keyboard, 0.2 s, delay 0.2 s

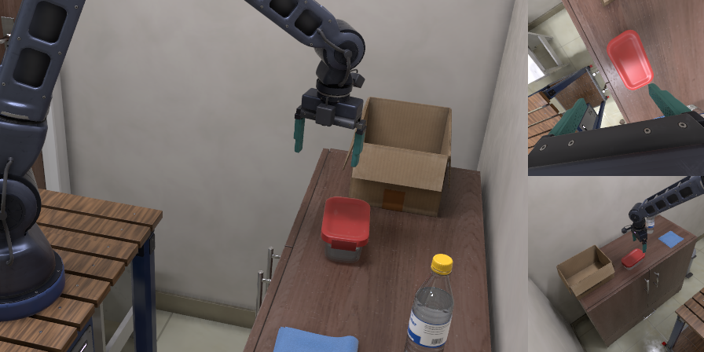R 159 622 1254, -1 100 0, 91 1 -42, 110. Camera 838, 3 48 88, 100 -5 0

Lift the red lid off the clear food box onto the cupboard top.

> d11 f26 s10 q4
